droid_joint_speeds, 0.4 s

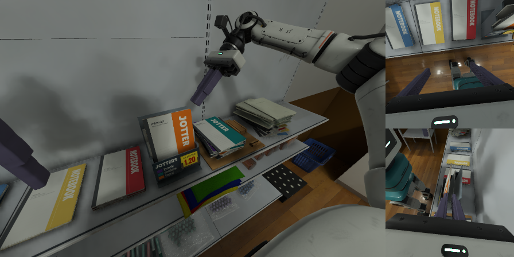R joints 125 54 -112 73 -31 91 -65, 487 -234 244, -6 68 -73, 99 -2 -10, 13. L joints 149 39 -109 107 -43 97 -117, 334 166 263, 0 0 -100, 0 -100 0, 128. Torso joints 392. Base. Head -28 36. Camera 147 -41 417, 71 -38 -59, -47 -88 0

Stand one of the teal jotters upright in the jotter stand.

[0.12, -0.09, -0.37, 0.24, -0.86, -0.03, -0.15, 0.44, 0.00, 0.00, 0.00, 0.00, 0.00, 0.00, 0.00, 0.00, 0.000, 0.000, 0.000, 0.000, 0.00, 0.00]
